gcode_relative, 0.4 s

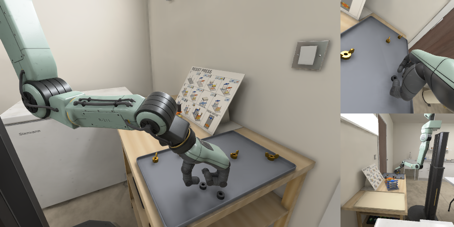R 475 -316 21, 0 0 -100, 97 -26 0, 14, tips 22 33 128, 23 80 130, 8 53 89, -13 48 80. Base. Camera 247 -593 373, 39 84 -37, 90 -42 -2

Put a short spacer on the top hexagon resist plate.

G91 G1 X0.5 Y0.2 Z-11.5
